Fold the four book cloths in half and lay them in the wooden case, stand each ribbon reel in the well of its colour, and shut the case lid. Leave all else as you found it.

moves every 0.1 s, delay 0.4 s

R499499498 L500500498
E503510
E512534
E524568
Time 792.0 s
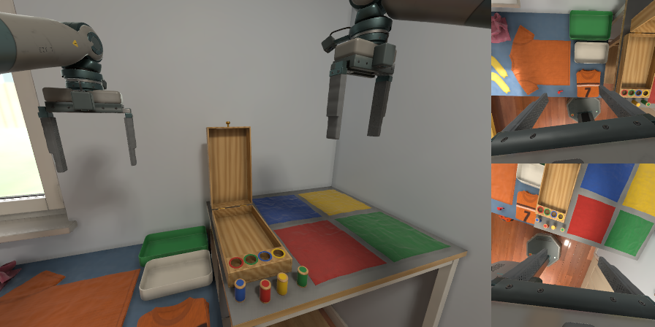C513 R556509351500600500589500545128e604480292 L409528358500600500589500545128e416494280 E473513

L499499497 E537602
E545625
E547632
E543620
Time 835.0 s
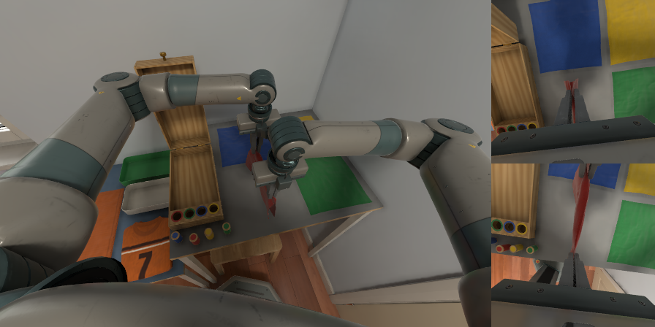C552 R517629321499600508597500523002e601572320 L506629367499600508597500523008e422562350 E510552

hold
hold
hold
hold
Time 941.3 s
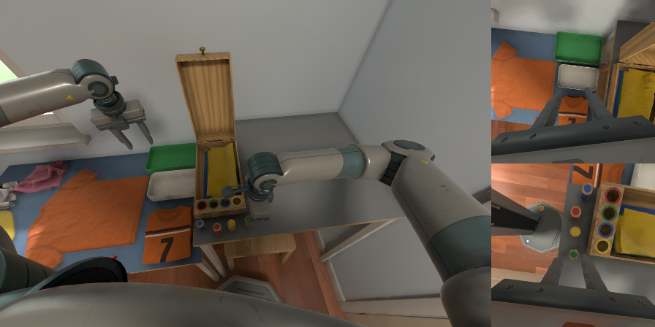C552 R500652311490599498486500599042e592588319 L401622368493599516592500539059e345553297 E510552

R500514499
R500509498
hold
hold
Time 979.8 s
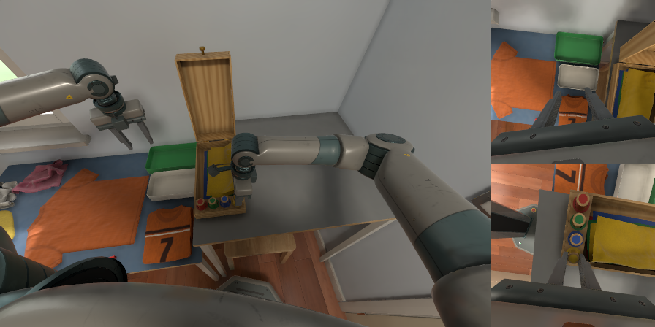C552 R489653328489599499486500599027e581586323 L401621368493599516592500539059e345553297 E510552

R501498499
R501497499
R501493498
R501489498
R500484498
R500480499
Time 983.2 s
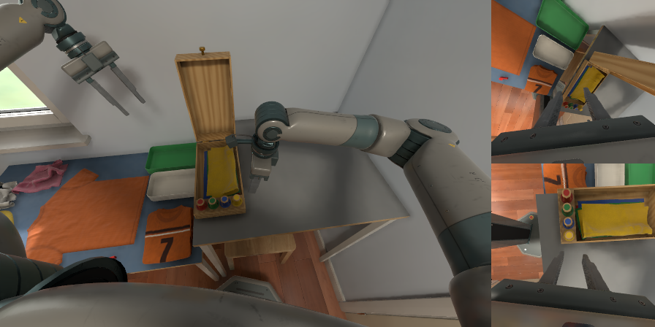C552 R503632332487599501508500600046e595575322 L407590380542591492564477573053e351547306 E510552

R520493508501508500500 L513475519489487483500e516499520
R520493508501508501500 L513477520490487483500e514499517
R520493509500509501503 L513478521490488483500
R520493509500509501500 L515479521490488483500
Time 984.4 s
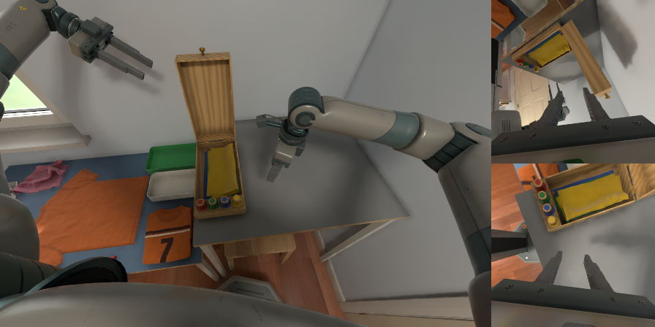C552 R520627341486599506535500594055e611572315 L419569400585552493518485597050e362548320 E510552

R517497508500506500503 L535489523493490487500
R516497508501506501500 L535490522493491488500
R516498508501506501503 L533491521493491488500
R515498507501506501500 L532491520493492489500
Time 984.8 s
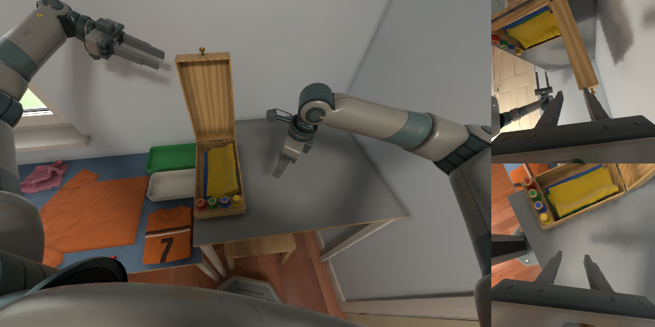C552 R526626344485599507542500591055e615571312 L430565409592538499504493600050e366552324 E510552

R514499506500505500500 L530492518494492490500
R513499506500504500500 L527494517495493491500
R511499505500504500500 L524495514496494492500
R508499503 L517496510497496494500
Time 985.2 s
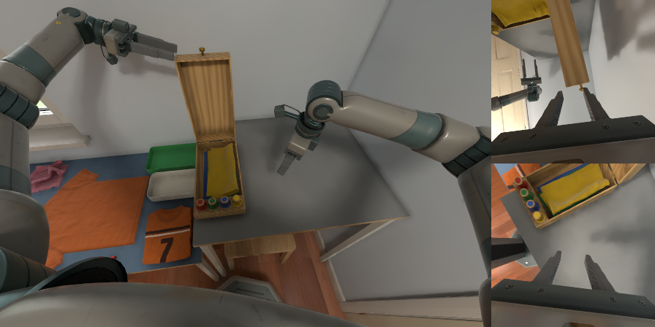C552 R530625347485599508548500588059e618570310 L440562416596526506494501600050e370555327 E510552

hold
hold
L502499499500499500500
L501499498
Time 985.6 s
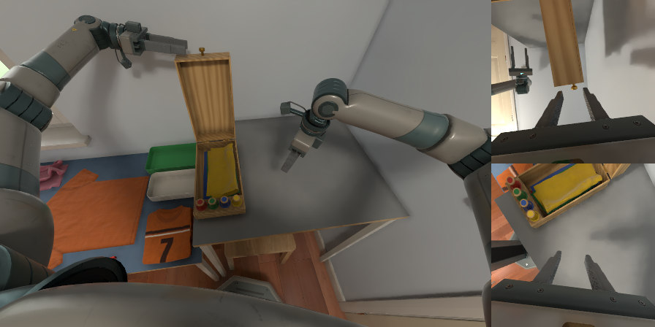C552 R534625349485599509552500585059e621570308 L448561422598516512487508599050e373559329 E510552

hold
hold
R501499499 L506500498
L512501499500500500497e507499506
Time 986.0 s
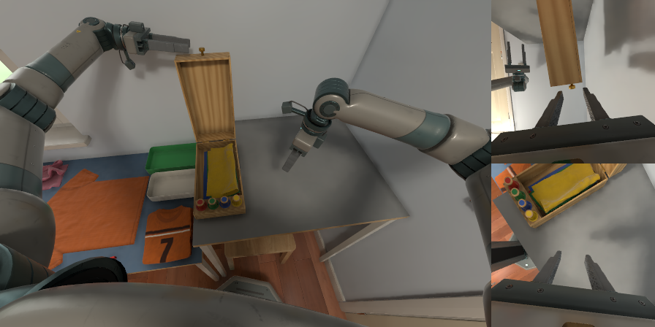C552 R535625349486599509553500585059e621570308 L449560423598515512486509599050e374559330 E510552

Re500497501 L519502499e508499508
L524503500
L527503500
L527503500500500500497
L525503500500500500496
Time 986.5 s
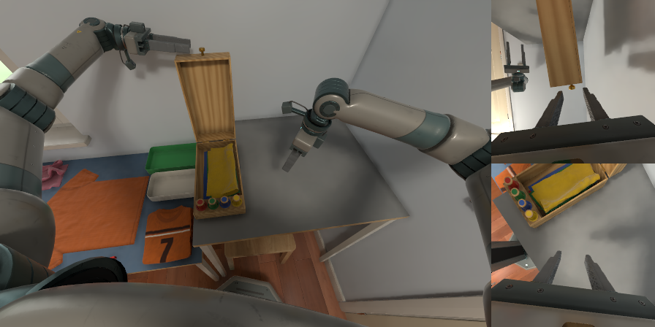C552 R535625349486599509553500585059e621570308 L450561423598515513486509599047e374559330 E510552

L521503500
L514501500
L508500499
hold
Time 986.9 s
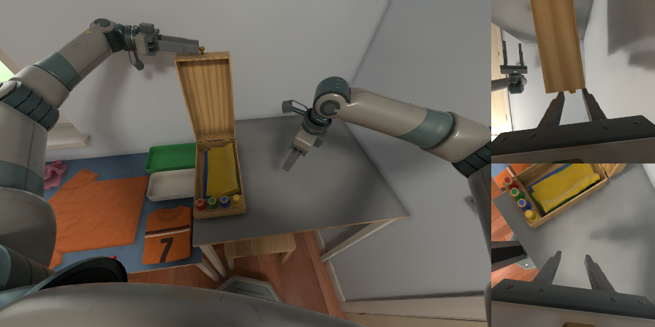C552 R535625349486599509553500585059e621569308 L457562424598515513486509599044e376559331 E510552

L502499498500500500497
hold
L501499498500500500497
hold
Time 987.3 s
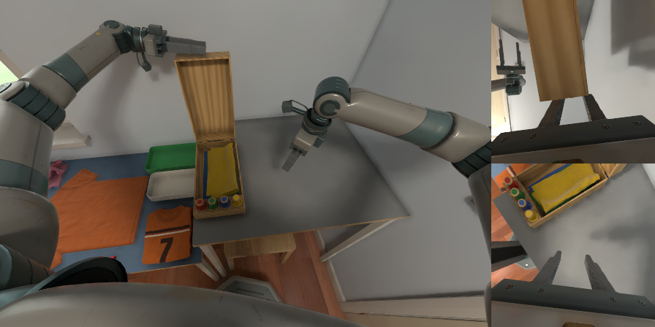C552 R535625349486599509553500585059e621569308 L462563424598515513486509599043e377560332 E510552

L501499498501500500497
hold
L501498498500500500497
hold
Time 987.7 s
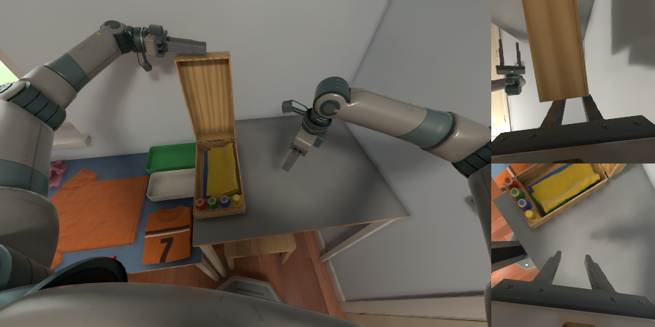C552 R535625349486599509553500585059e621569308 L463563424598515512486510599037e378560332 E510552

L501498498500500500497
hold
L502499498500500501497
hold
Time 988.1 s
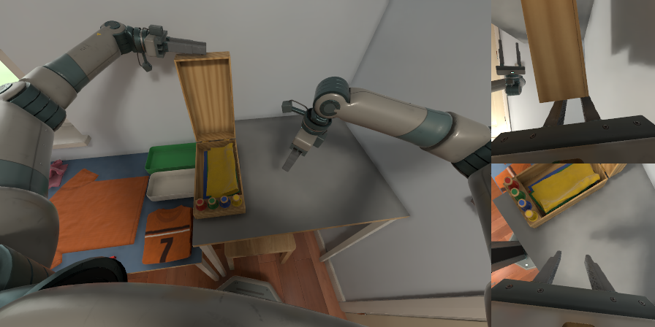C552 R535625349486599509553500585059e621569308 L463563424598515513486509599031e377560332 E510552

L501499498500500500497
hold
L501499498500500500497
hold
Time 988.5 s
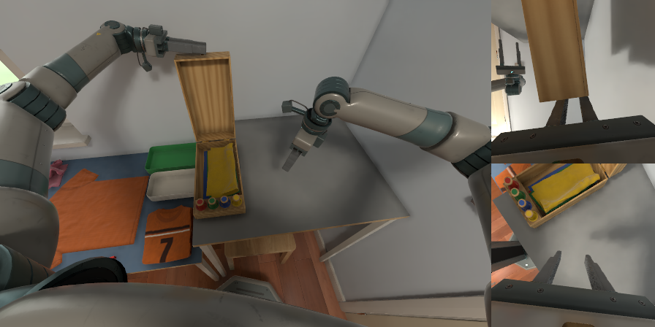C552 R535625349486599509553500585059e621569308 L463563424598515513486509599025e377560332 E510552

L501498499500500500497
hold
hold
hold
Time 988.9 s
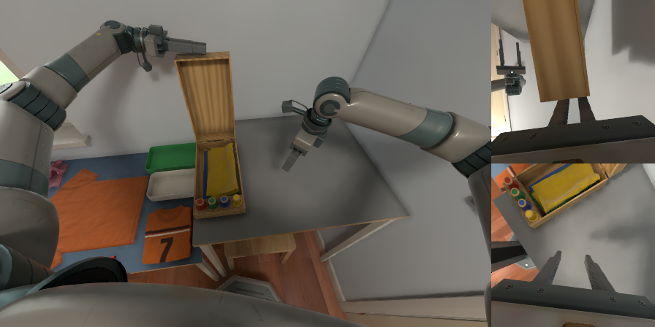C552 R535625349486599509553500585059e621569308 L463563424598515512486509599020e378560333 E510552

L502498494502500500500
L502497489503500500500
L503496483505500501500
L504495478506500501500
L504495474507501501500
L505495472507501501500
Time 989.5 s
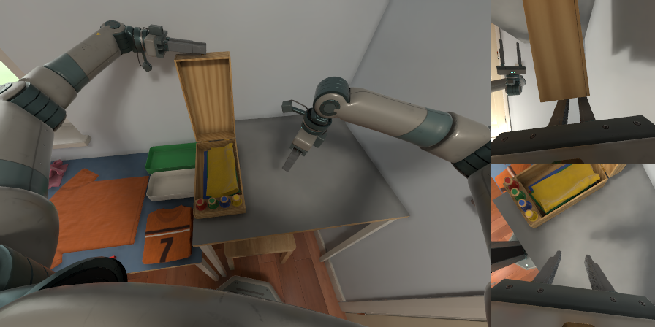C552 R535625349486599509553500585059e621569308 L463563424598515512486509599020e377560332 E510552

L505496470508501501500
L506496467508501501500
L506497464509501501500
L507498461510502501500
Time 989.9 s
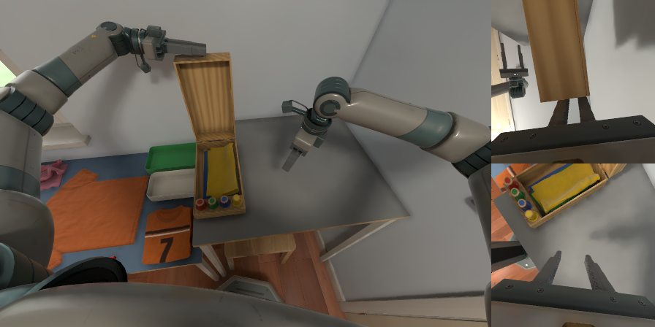C552 R535625349486599509553500585059e621569308 L464562418598515513486502599020e372561328 E510552

L507499458511502501500e480501480
L508500456512502501500
L508502454512502502500
L508504452513502502500
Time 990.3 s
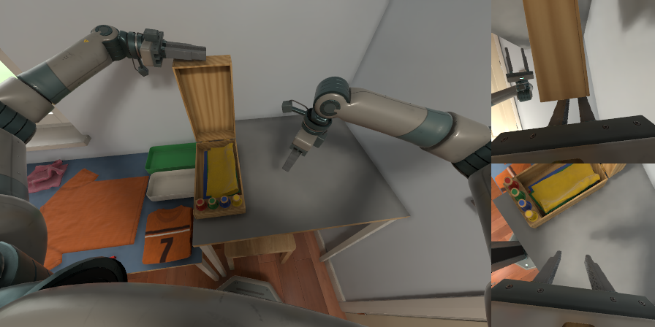C552 R535625349486599509553500585059e622569308 L465561409598515514486493599020e365562322 E510552

L508506451513502502500
L509508449514502502500
L509511448514503502500
L510513447515503502500
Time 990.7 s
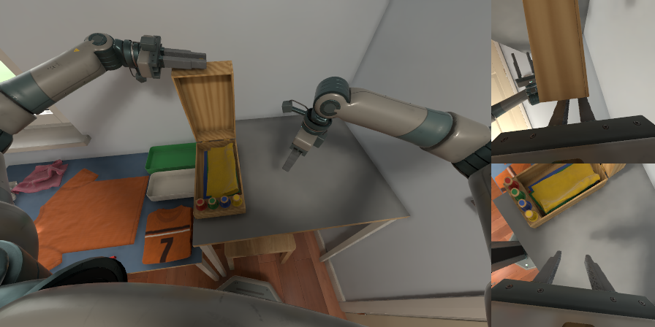C552 R535625349486599509553500585059e622569308 L467562396598515515488480597020e358562314 E510552

L509516447515503502500
L509519446515502502496
L509522446515502502508
L509525446516502503500
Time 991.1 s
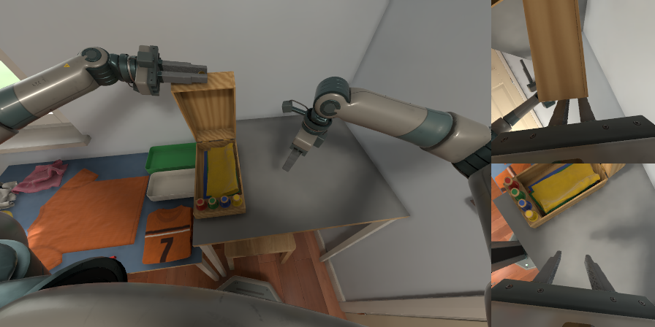C552 R535625350486599509553500585059e622569308 L469565381598515516490466593020e351563305 E510552

L509528448516503503500e488501476
L509530449516503503500
L509533451516503503500
L509535452516502503500
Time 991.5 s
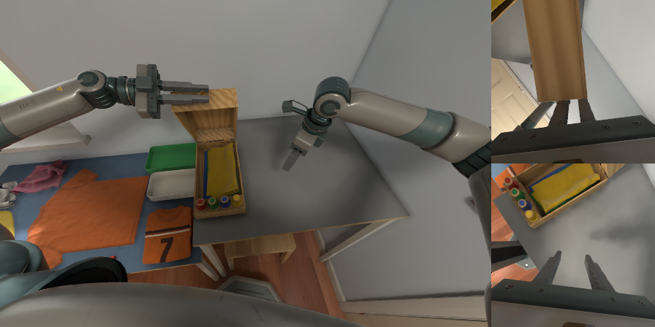C552 R535625350486599509553500585059e622569308 L472572363598514517492449585020e344564293 E510552

L508537454516502503500
L508539456516502503500
L507541458516502503500
L507543461516502503500
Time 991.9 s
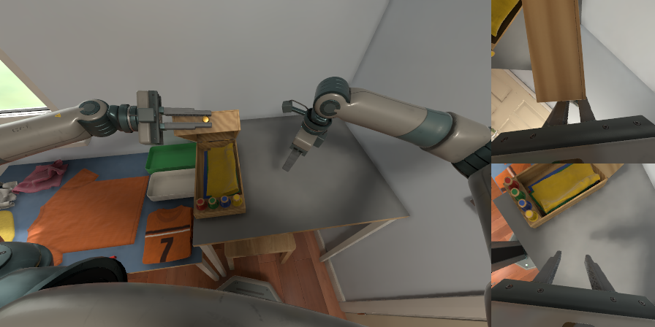C552 R535625350486599509553500585059e622569308 L474581350597514517496436577020e341564287 E510552

L506544464516502503500
L506544466515502503500
L506545470515501503500
L505545472515501503500e504537478
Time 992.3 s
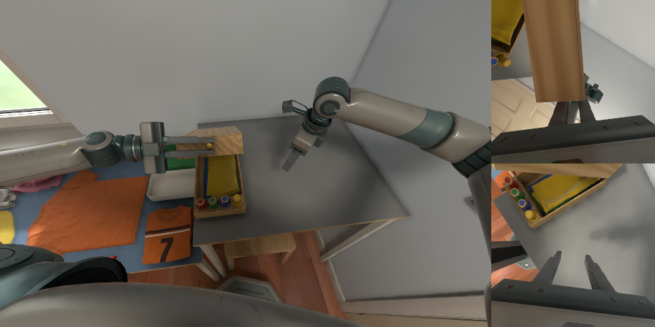C552 R535625350486599509553500585059e622569309 L476593337597514518499423564020e339568281 E510552

L505545475514501503500e506541475
L504544478513501504500e508543472
L504543481513501503500e510545469
L504542483512501503500e513545467
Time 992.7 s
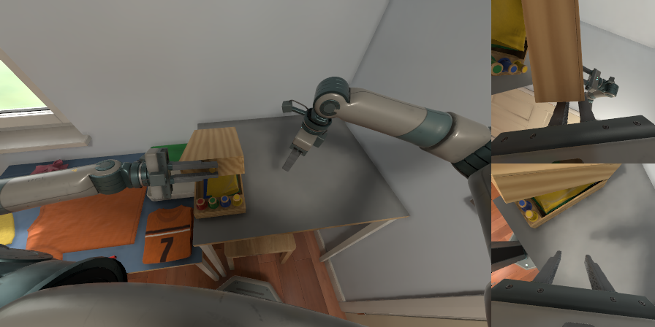C552 R535625350486599509553500585059e622569309 L477607327597514519502414550020e339576275 E510552

L503541485512501503500e515544466
L503539487511501503500e516542466
L503538489510500503500e517539468
L502535491510500503500e519538467
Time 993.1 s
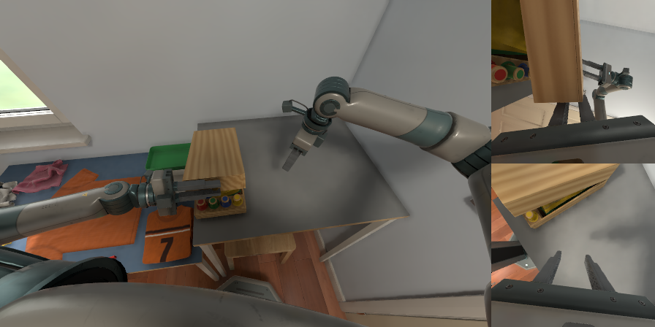C552 R535625350486599509553500585059e622569309 L478621320597514520506407537020e341588266 E510552

L502533493509500502500e521538467
L502530495508500502500e524538465
L502528496507500502500e526537466
L502525497506500502500e528536466
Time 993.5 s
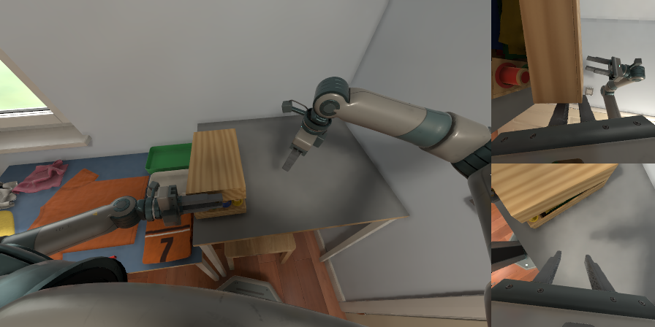C552 R535625350486599509553500585059e621569309 L478633317597514521509404526020e345601255 E510552

L502521498506500502500e529533469
L501518499505500502500e528529472
L501512499
hold
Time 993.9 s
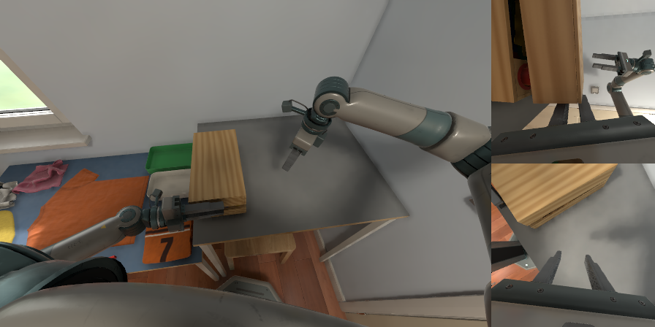C552 R535625350486599509553500585059e621569309 L479642315596514522511402517020e352612244 E510552

hold
hold
hold
hold
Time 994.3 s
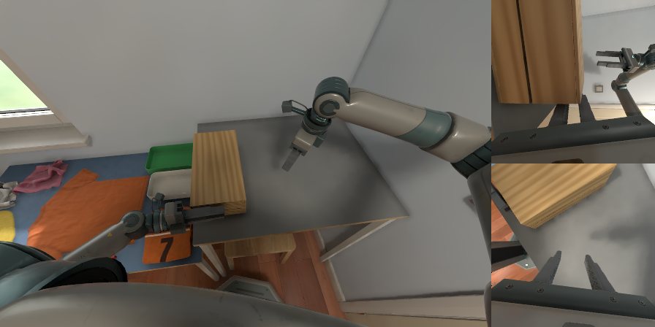C552 R535625350486599509553500585059e621569309 L478647314596515523513401511020e360621235 E510552

L501500501500500500520
hold
hold
hold
L497499497e502502495
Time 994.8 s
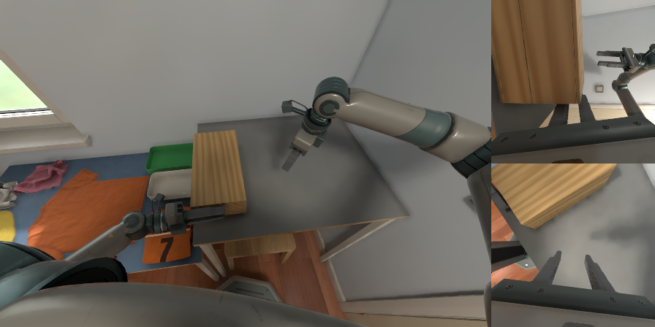C552 R535625350486599509553500585059e621569309 L479648314596515523513401511020e361622234 E510552

L492498494e503502486
L485496490500500500504e506502476
L480495488e507501469
L476494486500500500503e509501465
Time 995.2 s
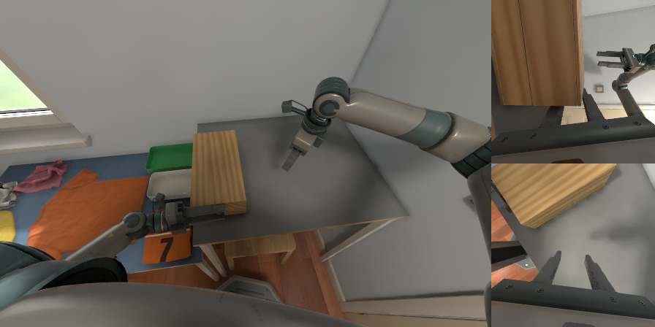C552 R535625350486599509553500585059e621569309 L479648315596515523513401511040e361623234 E510552

L472493486e510500464
L470491486498498499503e512500462
L467489487495497498500e516500459
L466487487492495497503e520501457
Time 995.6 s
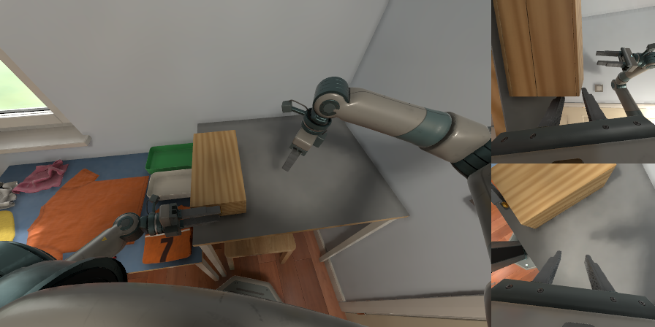C552 R535625350486599509553500585059e621569309 L473647312596515523513401512046e363623225 E510552

L464485488490494497500e520500459
L464484488490493497500e512493464
L464483489490493496500e511493467
L465482490490494496505e509492471
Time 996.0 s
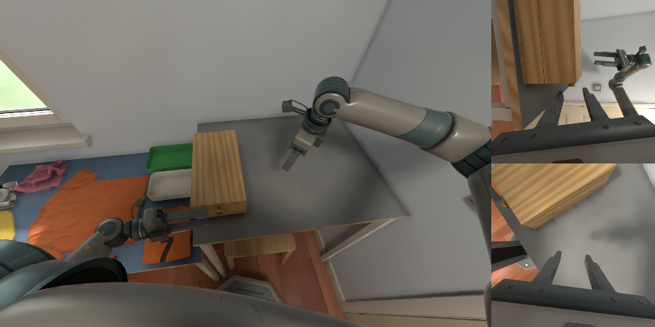C552 R535625350486599509553500585059e621569309 L464644308596515524511402514052e366622216 E510552

L466482491490494496500e509492475
L469481492491494497500e506491479
L472482493491495497500e505492482
L475483494492495497503e504493485
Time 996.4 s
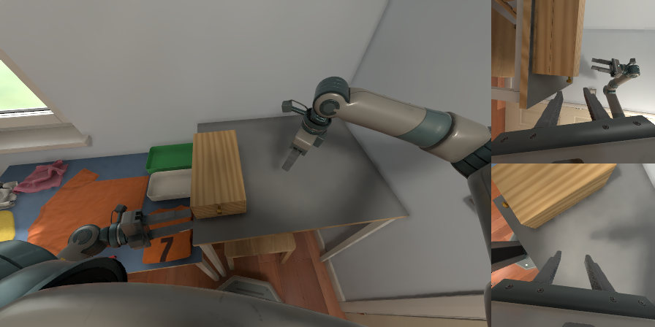C552 R535625350486599509553500585059e621569309 L453640305594515529507404526057e370621204 E510552

L478484495493496498500e505496488
L483487496495497498500e506499491
hold
hold
